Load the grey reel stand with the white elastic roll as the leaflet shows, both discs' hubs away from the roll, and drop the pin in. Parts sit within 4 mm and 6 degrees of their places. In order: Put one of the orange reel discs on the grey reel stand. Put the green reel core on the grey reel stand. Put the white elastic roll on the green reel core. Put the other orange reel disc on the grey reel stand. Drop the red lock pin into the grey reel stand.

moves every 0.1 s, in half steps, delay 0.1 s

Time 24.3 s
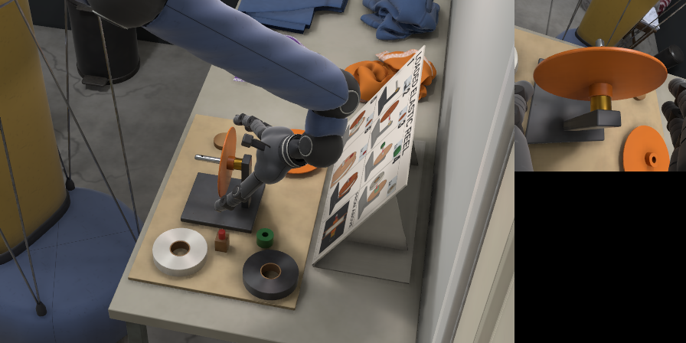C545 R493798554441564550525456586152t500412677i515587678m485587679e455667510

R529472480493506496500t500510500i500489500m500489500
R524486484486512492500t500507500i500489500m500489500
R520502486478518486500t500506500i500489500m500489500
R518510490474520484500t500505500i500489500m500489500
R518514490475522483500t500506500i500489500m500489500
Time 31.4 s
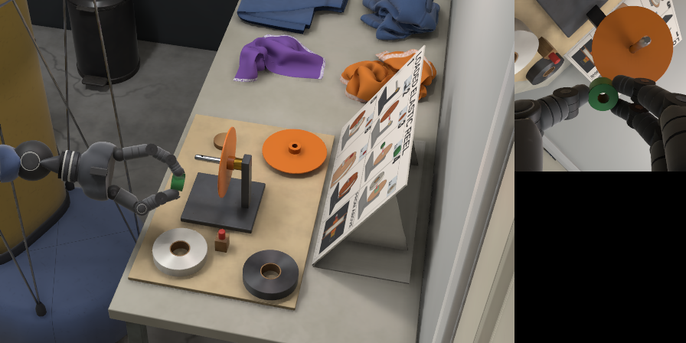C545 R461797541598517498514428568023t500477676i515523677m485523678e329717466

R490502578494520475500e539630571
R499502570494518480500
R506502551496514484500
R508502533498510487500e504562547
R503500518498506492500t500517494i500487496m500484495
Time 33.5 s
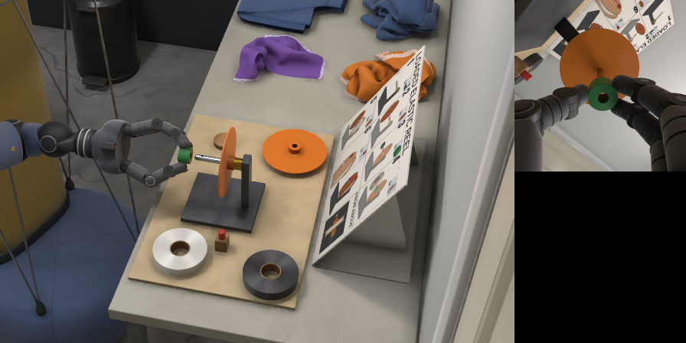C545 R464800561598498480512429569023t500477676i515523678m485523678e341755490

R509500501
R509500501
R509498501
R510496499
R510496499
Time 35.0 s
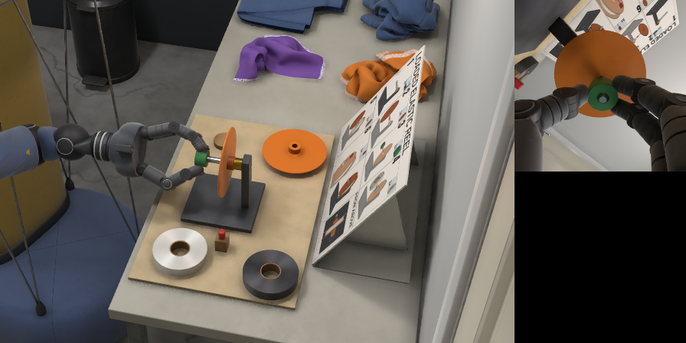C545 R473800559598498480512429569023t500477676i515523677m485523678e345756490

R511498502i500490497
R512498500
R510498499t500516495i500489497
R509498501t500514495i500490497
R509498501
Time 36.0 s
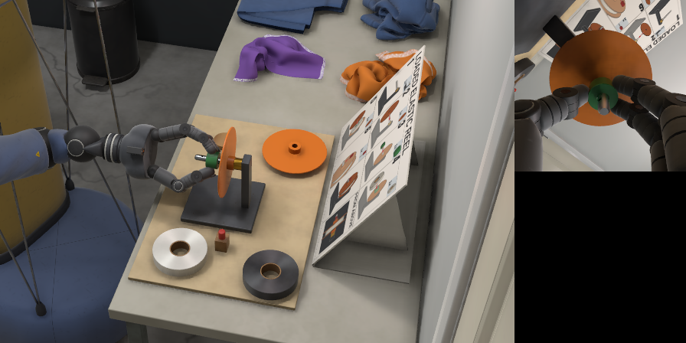C545 R478800558598498480512429569023t500477676i515523678m485523678e348756490

R512498500t500516494i500488496m500486496
R509498501t500515495i500489497m500488496
R509498501t500514495i500490497
R511498502
R508498502
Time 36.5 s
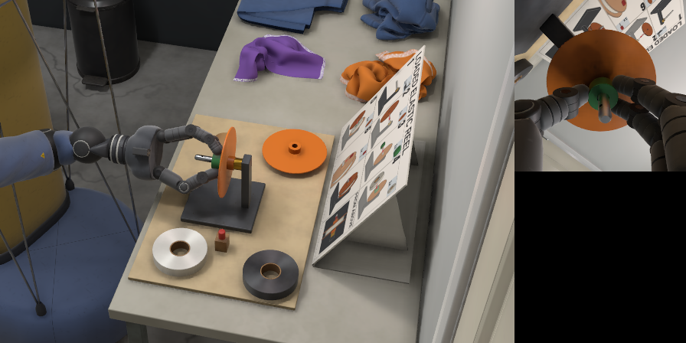C545 R481800557598498480512429569023t500477676i515523678m485523678e349756490

R503498502
Rt500516494i500488496m500486496
Rt500519492i500486495m500485494
Rt500517494i500488496m500486496
Rt500508497i500494498m500493498
Rt500499500i500501500m500500501
Rt500498500i500502500m500502500
Rt500497500i500503500m500503500
Rt500497500i500504500m500504499
Rt500491500i500508500m500509499
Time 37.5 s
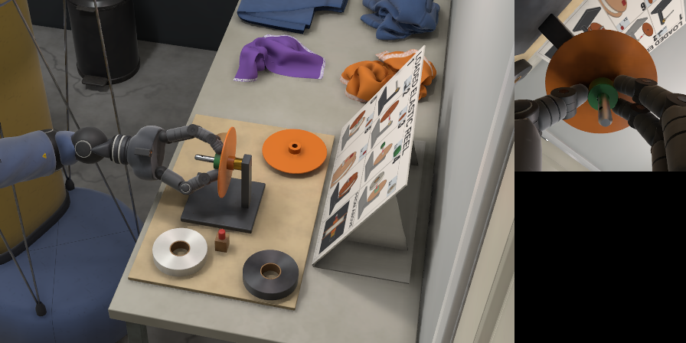C545 R482800557598498480512429569028t500475676i515525678m485525678e350756490

Rt500491500i500508500
Rm500506500
hold
hold
hold
R482498506t500494500i500506500m500505500e472506504
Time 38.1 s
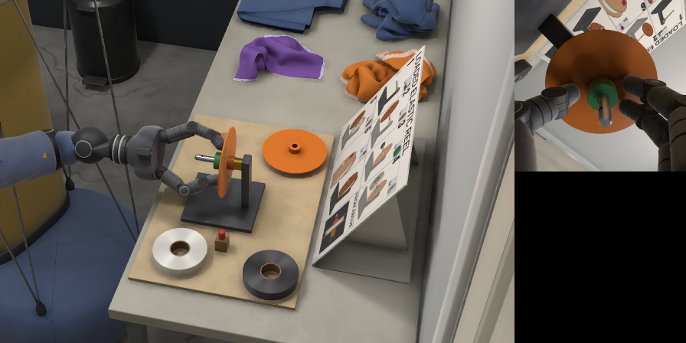C545 R482800557598498480512429569047t500465676i515534678m485534678e350756490

R464498509499500502500t500486500i500514500m500514500e442510507
R455496508497494505500t500479500i500521500m500521500e429494494
R459494506493488512500t500475500i500525500m500526500e429470475
R465492500490482517500t500477500i500527500m500527500e442440453
R471490494487478520500t500481500i500522500m500522500
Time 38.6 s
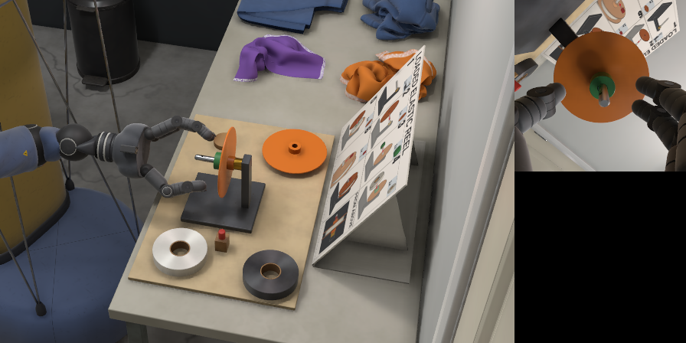C545 R474800559599502484513432572088t500444677i515554678m485555678e336755489

R476490490485476524500t500487500
R478490486485474524500t500490500
R481492486485474524500
R482496484485474524500t500498500
R485496482484474526500t500501500
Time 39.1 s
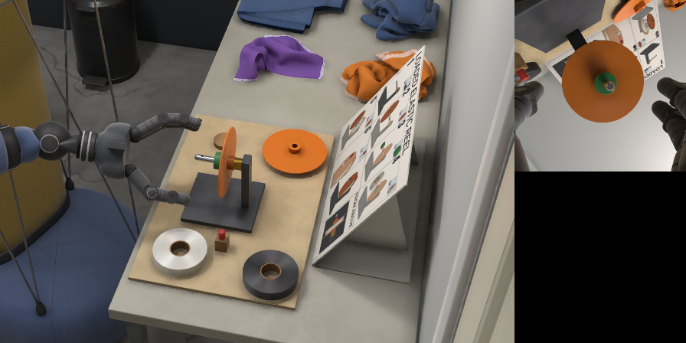C545 R467799556597522503510444582132t500421677i515576678m485576678e327732474

R485498482484474526500
R486500480483476525500e488406462
R489500479482476526500
R493502477482478526500
R492504474482478526500
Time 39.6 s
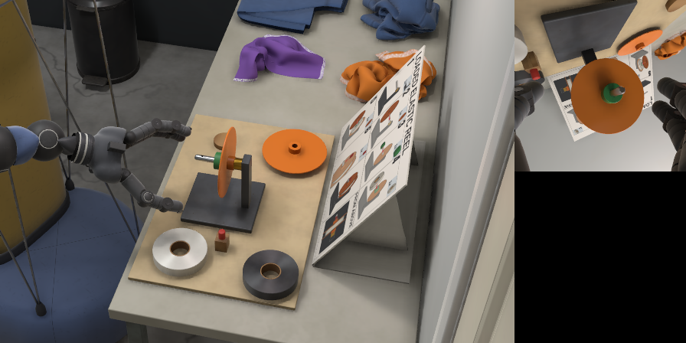C545 R463800551588545518501460592132t500422677i515576678m485576678e323708464

R493506477482478526500
R496506476483478527500
R500506474482480529500
R501506472481480528500
R502508473481480528500e556452485
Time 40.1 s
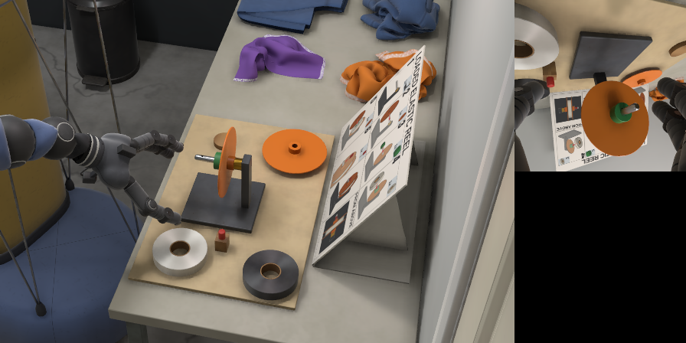C545 R461803544570567524491475596132t500422677i515576678m485576678e326694459

R503508472481480528500
R506508471480482530500
R506508471480484530500
R509508470480482530500
R511510471481482531500
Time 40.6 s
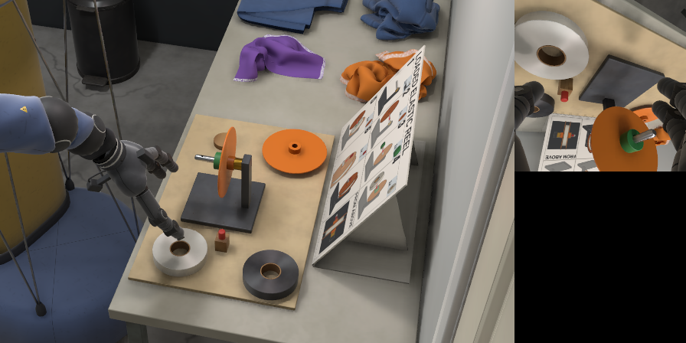C545 R461806536548585521478488597132t500422677i515576678m485576678e342684456

R513510471481484531500
R513510471480484530500e611466509
R514510473480484530500e617466515
R517512473480484530500
R517512475482486529500
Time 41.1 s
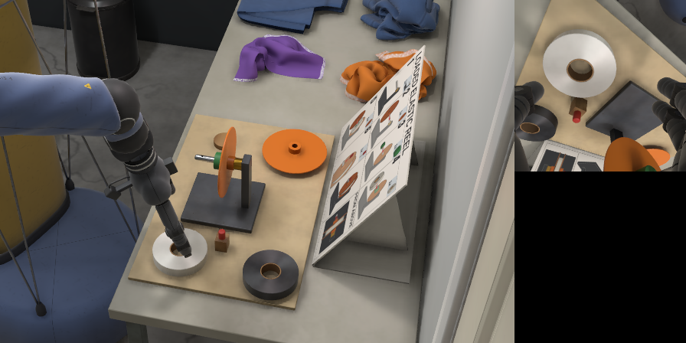C545 R463811527521597512463497593132t500422677i515576678m485576678e369676458

R514514481484488526500
R510512487486490519500
R505508496489494514500
R503504499
hold
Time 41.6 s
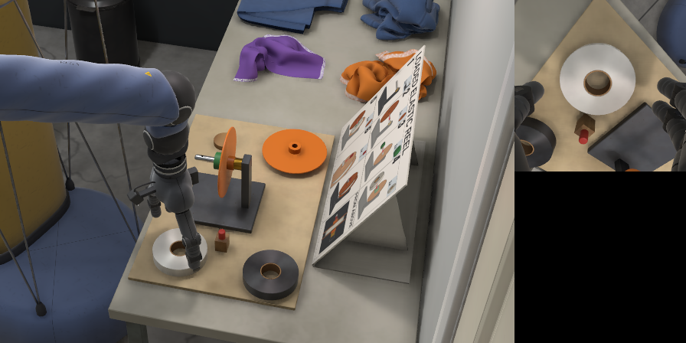C545 R465815522501600501454500589132t500422677i515576678m485576678e391673463

hold
hold
R501512503500498500500
R502528501
R500532500
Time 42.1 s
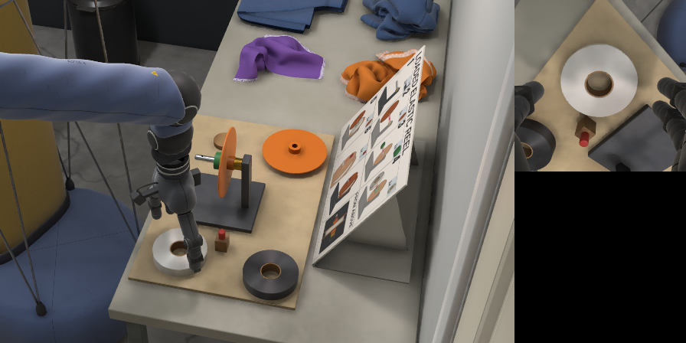C545 R466816522500600500453500588132t500422677i515576678m485576678e393674464

R500528500
R499522502498500499500
R501518503e509510505
R501508503
R501500503
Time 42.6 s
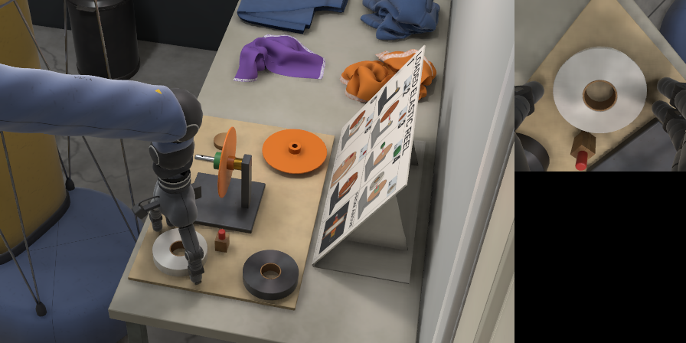C545 R466825522500600500453500588132t500422677i515576678m485576678e395678465

hold
hold
Rt500504500i500497500m500496500
Rt500512500i500489500m500489500
Ri500489500m500489500
Rt500508500i500489500m500489500
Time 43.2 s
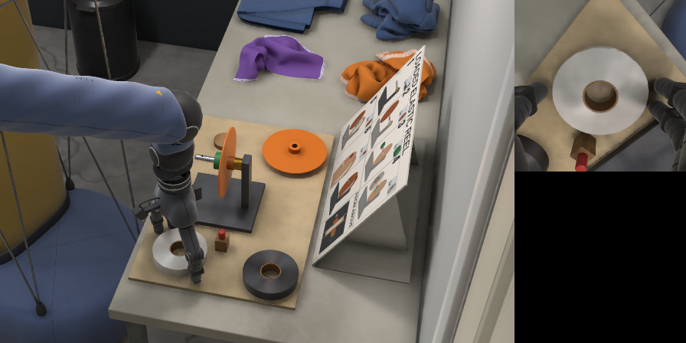C545 R466825522500600500453500588117t500430677i515569678m485569678e395678465

Rt500505500i500489500m500488500
Rt500504500i500489500m500488500
Rt500506500i500489500m500501500
Rt500500501i500499500m500498500
Rt500510501i500493500m500491500
Rt500520500i500486499m500483499
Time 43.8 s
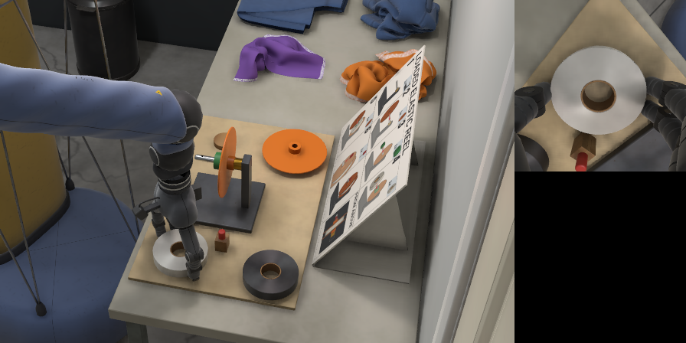C545 R466825522500600500453500588101t500435677i515558678m485559678e395678465

Rt500522500i500484500m500483500
Rt500526498i500479498m500478498
Rt500526498
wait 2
R499484502501502498500
R497474505503504495500
R492472509510508487500
R486474515517512480500
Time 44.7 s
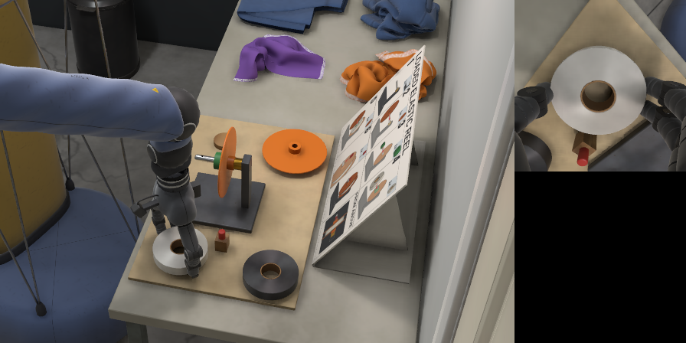C545 R466822522502600501455500589098t500436677i515557678m485557678e392677464

R481476519520514475500
R481480524521516473500
R483482527521518473500
R484484530521518473500e385524486
R484484530522516471500e388522492
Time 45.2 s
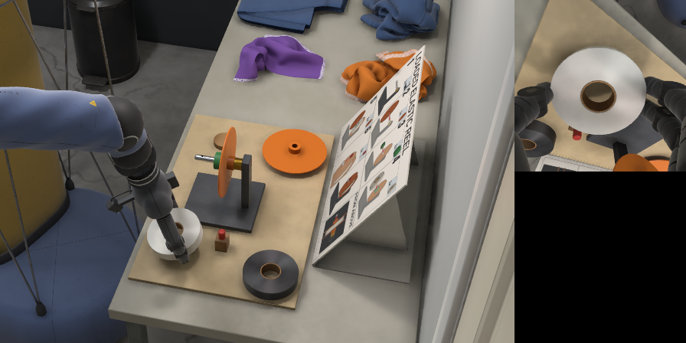C545 R462817527525596516467493594098t500436677i515557678m485557678e364681457

R484484530522516471500
R484484530522518471500
R485484533522520471500
R487484532519520472500
R490484531519520472500
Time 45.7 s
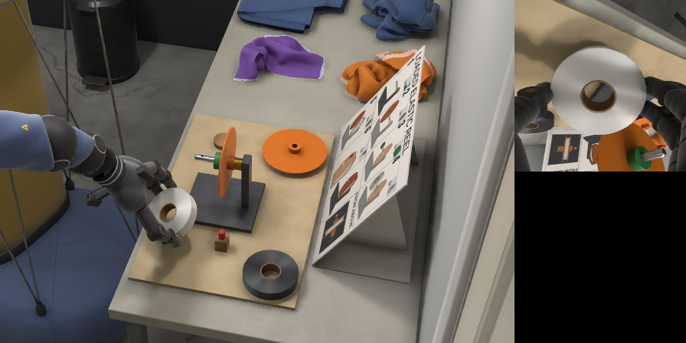C545 R459813536551582527480481596098t500436677i515557678m485557678e337688457

R492484533519520472500
R492484533519520472500
R492484533519522472500
R494484534518522471500
R496484533518522471500e479550520
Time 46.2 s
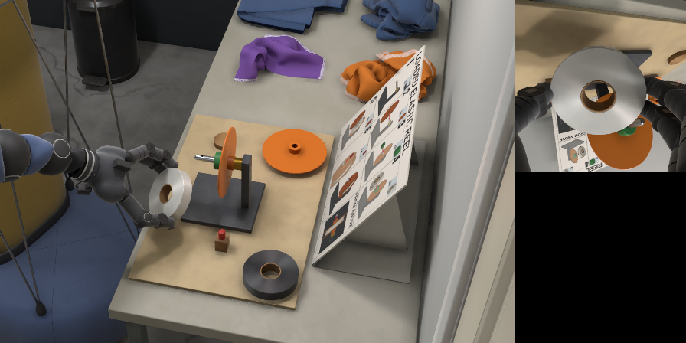C545 R458808544573562528493467594098t500436676i515557678m485557678e321698461

R499484532518524471500
R504484533517524473500
R504486533516524474500
R506486532516526474500
R509488531514528473500
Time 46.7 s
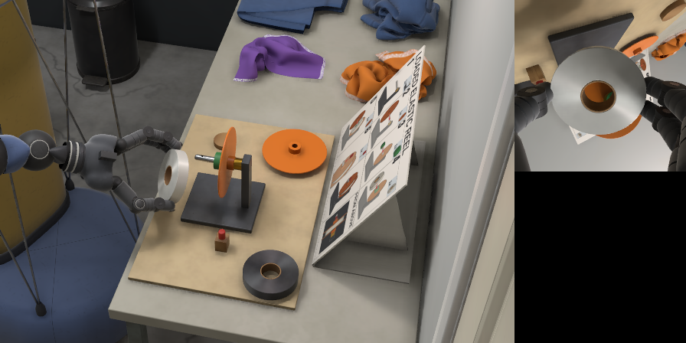C545 R459803552590539518503453588098t500436676i515557678m485557678e319713466

R513490529514528473500
R517490529514528473500
R524490526515528476500e533604560
R529494522514530478500e541602563
R537496516512528477500
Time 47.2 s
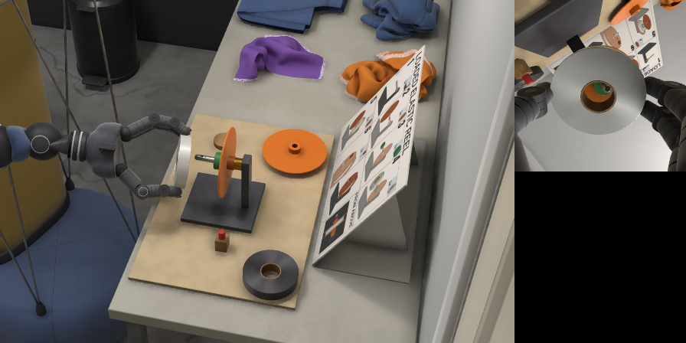C545 R463800559599517499511439578098t500436676i515556678m485557678e325739478

R541500513511526478500
R540500508509520485500e519572561
R531500503506514490500e499552548
R516500500e492528528
R503498502500502496500
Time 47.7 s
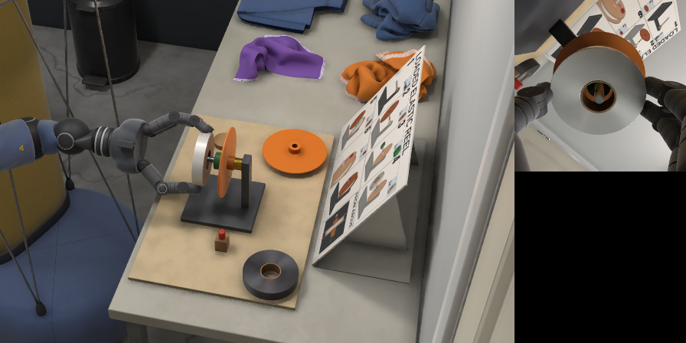C545 R474799560598502480515430569098t500436676i515556678m485557678e333759494

hold
hold
R501498503501502503500
R502494504502502508500
R502490504502500515500
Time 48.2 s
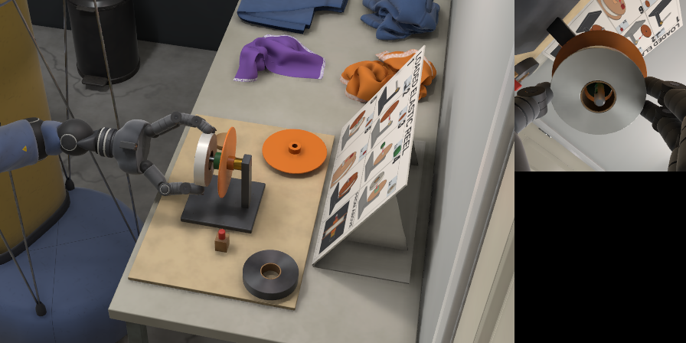C545 R474800559598501479516429569098t500436676i515556678m485557678e332761496

R502488504503500518500
R503488502504500516500
R504492500503500511500
R506496501
R506496501
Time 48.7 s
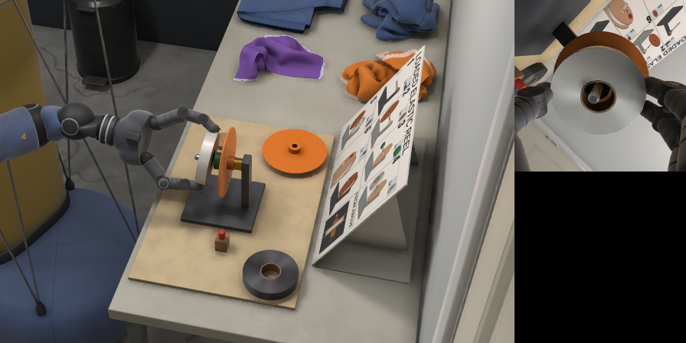C545 R476798560597515479525430567098t500436676i515556678m485557678e332758493

R506496501
R503498502
R502500501
R501502503
R501500503
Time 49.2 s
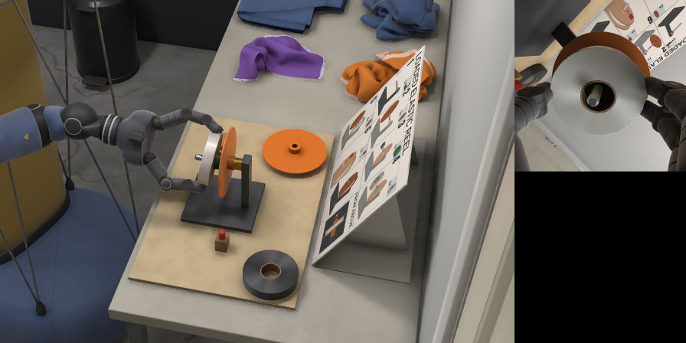C545 R477798559597515479526430567098t500436676i515556678m485557678e333758493

R503500502498500496500
R504500500498500492500
R506502501497500489500
R506502501495500485500
R509500501497500486500
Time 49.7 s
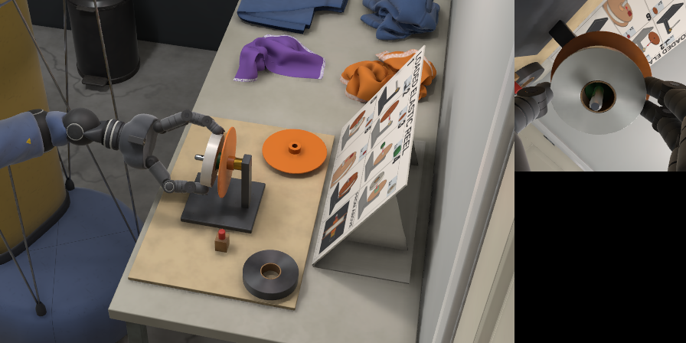C545 R478799559597510479522430568098t500436676i515556678m485557678e334759494

R511500502497500489500
R509500501
R509498501
R512496500
R510498499
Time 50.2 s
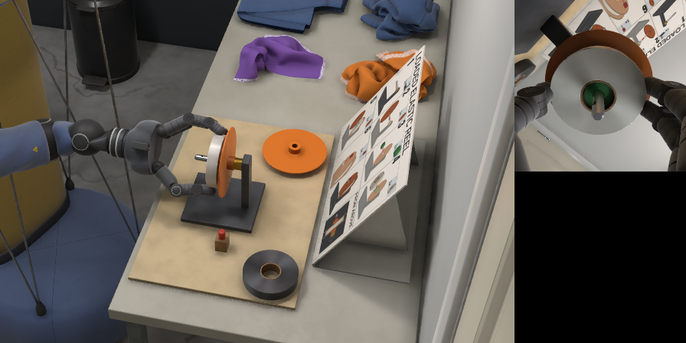C545 R481799558598502479516429569098t500436676i515556678m485557678e335762496

hold
hold
R500496504
hold
Rt500519500i500484499m500484499
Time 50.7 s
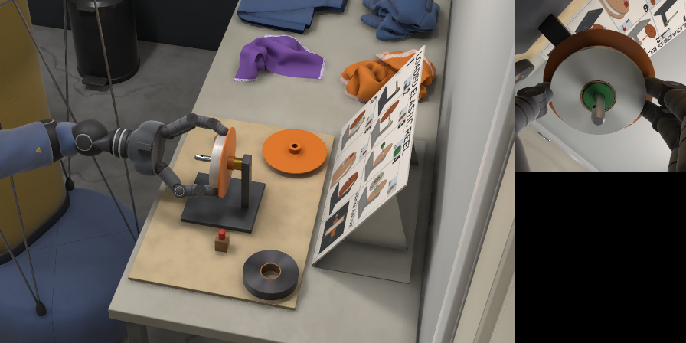C545 R482799558598502479516429569098t500436676i515556678m485557678e336762496

Rt500507500i500495500m500494500
Rt500499500i500501500m500501500
Rt500498500i500502500m500502500
Rt500498500i500503500m500503500
Rt500497500i500504500m500504500
Rt500490500i500513500m500512500
Ri500513500m500512500
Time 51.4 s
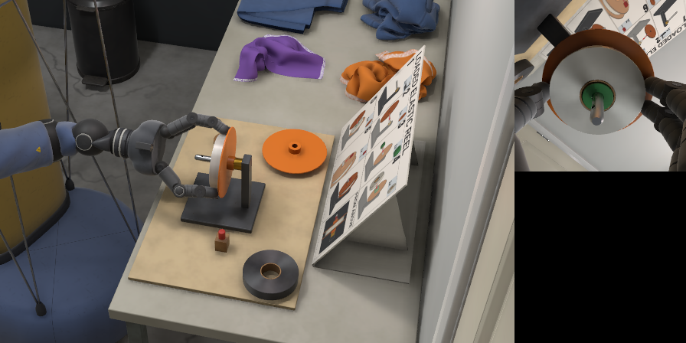C545 R482799558598502479516429569108t500431676i515561678m485561678e336762496

Rt500496500
hold
Rt500502500
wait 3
R481498507t500496500i500504500m500504500
R463498510t500491501i500512500m500512500
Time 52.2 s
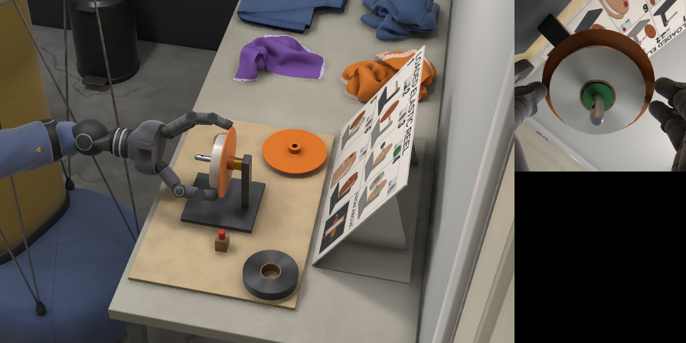C545 R482799558598502479516429569124t500426676i515572678m485572678e336762496

R458498519499494506500t500484500i500517500m500518500
R463498526497488512500t500487500i500513500e477466469
R477502538496480518500
R493506550495474523500
R505506557495472523500
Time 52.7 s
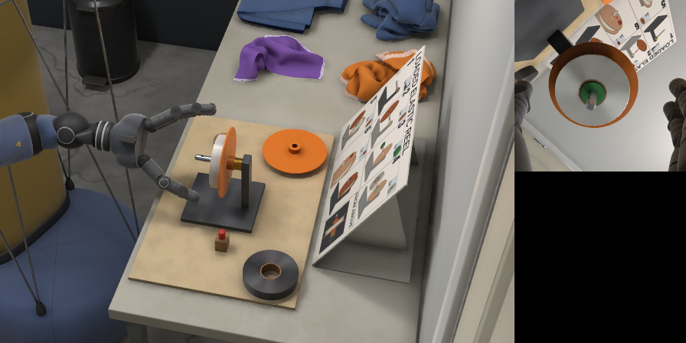C545 R473800564599510487516432572152t500409677i515590678m485591678e330756492

R508508559494470525500
R513510559493470524500e533448454
R516508559491470523500e545448457
R519510556491468523500
R525510555491468523500
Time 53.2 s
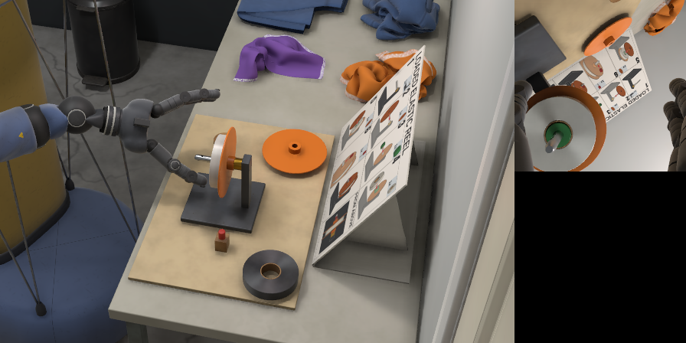C545 R476803580595531511510440579152t500408677i515590678m485591678e338746483

R526510553488468523500
R530508551486468522500
R531508545485470521500e589444473
R533508541483470520500e601440477
R535508538480470521500
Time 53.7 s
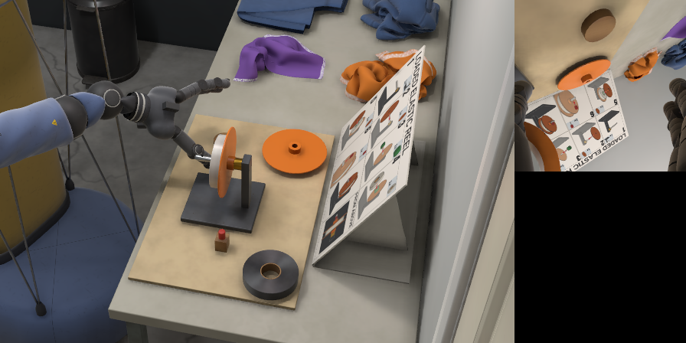C545 R483807595581550530498451587152t500408677i515590678m485591678e357736476

R539508533479472522500
R542506528479474522500
R544504524478474521500
R546504516478476521500
R548502513476478523500e633428525
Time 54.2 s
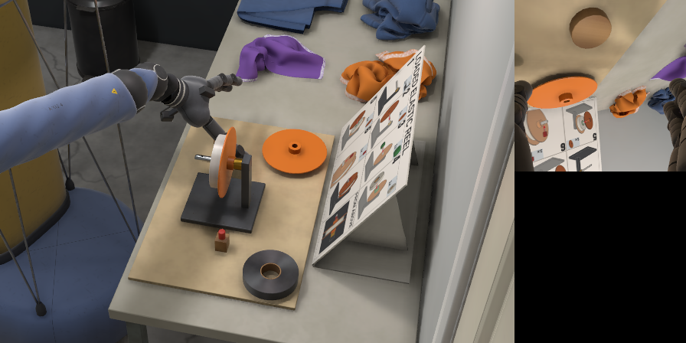C545 R493811603562569537482466592152t500408677i515590678m485591678e387722476

R550500507475478522500e635422533
R553500502474480524500
R554500496473482526500
R555498491473484526500
R557498488473486526500
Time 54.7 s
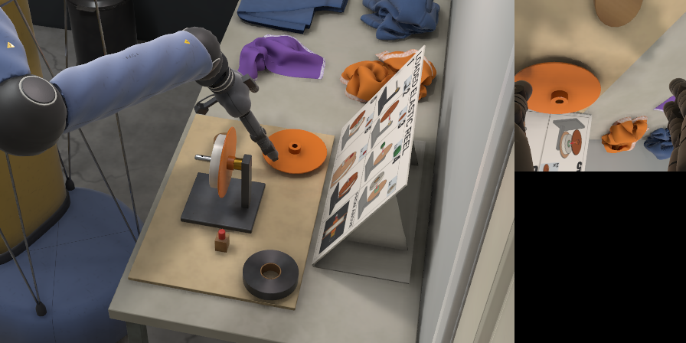C545 R505813604540586530468482593152t500408677i515590678m485591678e420705486

R556500485473486526500
R555500482472488527500
R554502481473488528500e601448592
R547504484474490527500
R540506485478492524500
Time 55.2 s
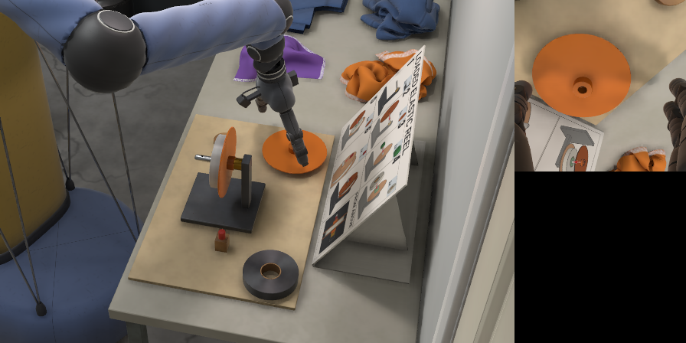C545 R519815598515598512459495591152t500408677i515590678m485591678e447690505

R527508491484494518500
R514508497488494512500
R504504500
hold
hold
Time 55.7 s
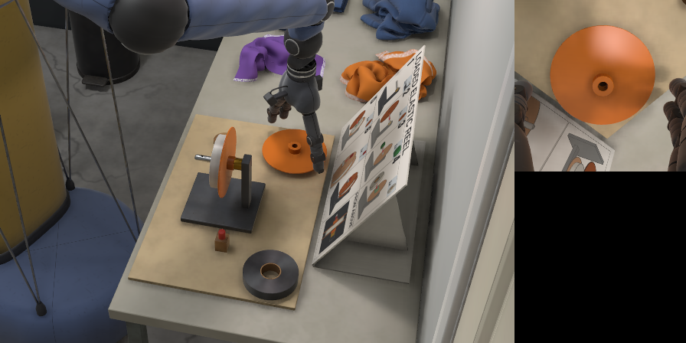C545 R525818595500600501453500588152t500408677i515590678m485591678e459687520

R501498503499500502500
hold
hold
R495510504
R491520504
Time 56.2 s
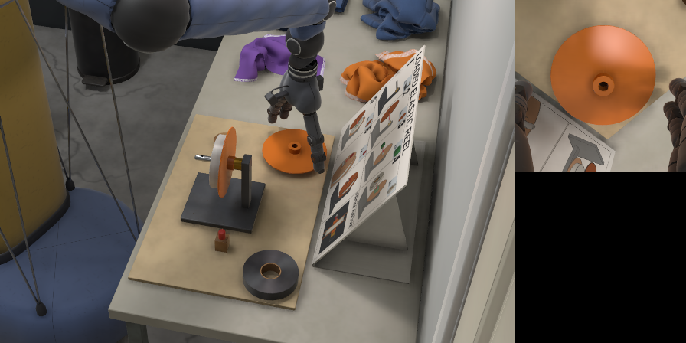C545 R525818595500600500453500588152t500408677i515590678m485591678e460687521

R492524505
R495522504
R496518502498500499500
R499516502
hold
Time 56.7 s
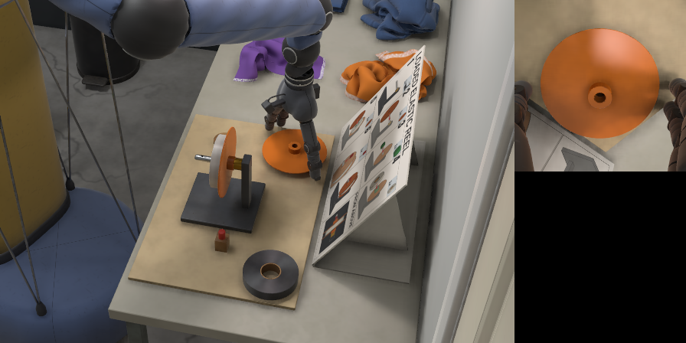C545 R524824595500600500453500588152t500408677i515590678m485591678e460691522

hold
hold
hold
Rt500509500i500492500m500491500
Rt500512500i500488500m500488500
Rt500511500i500489500m500489500
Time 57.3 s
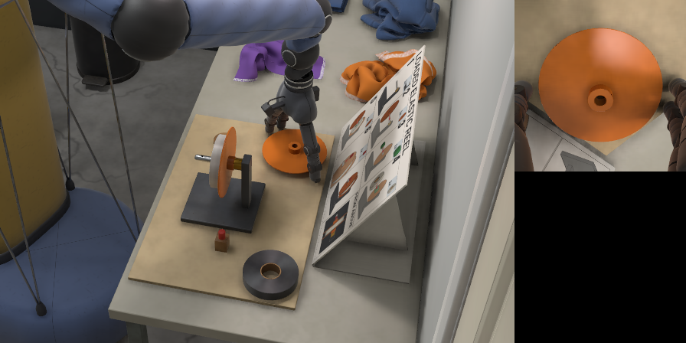C545 R524825595500600500453500588152t500411677i515588679m485588678e460692522

Rt500509499i500490499m500489499
Rt500501501i500499500m500499500
Rt500507503i500494502m500494502
Rt500517506i500488504m500488504
Rt500520505i500485504m500484504
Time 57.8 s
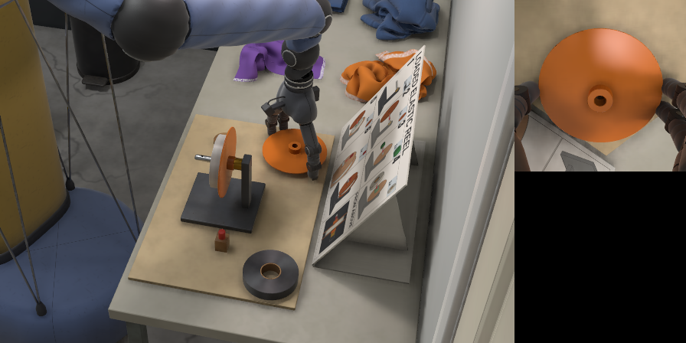C545 R524825595500600500453500588138t500418677i515579678m485579678e460692522

Rt500520503i500483502m500482502
Rt500522502i500483502
hold
hold
hold
R498484503502502497500
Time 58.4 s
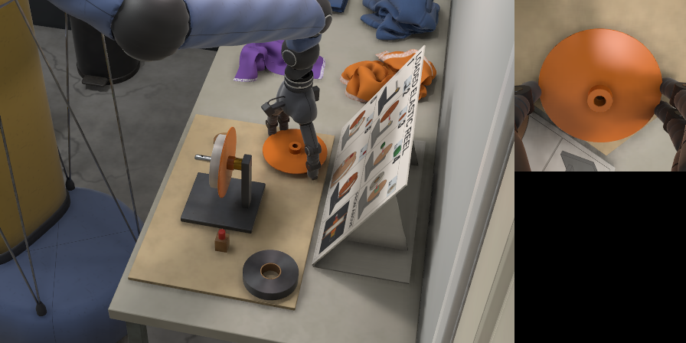C545 R524825595500600500453500588135t500419677i515577679m485577678e460692522

R492472505504504493500
R475468510510506487500
R459468517518510483500e445502424
R445470520522510479500
R437474522525510478500
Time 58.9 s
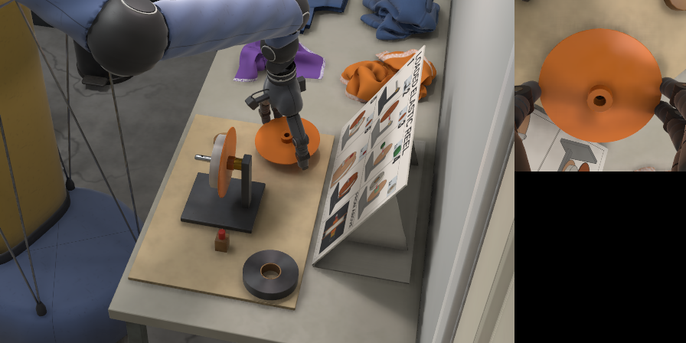C545 R518818598512599509459497591135t500420677i515577679m485577678e452690511

R431478521527512479500
R433478518527514479500
R432482515527514479500
R433484510528514477500e372550422
R433484506528516477500
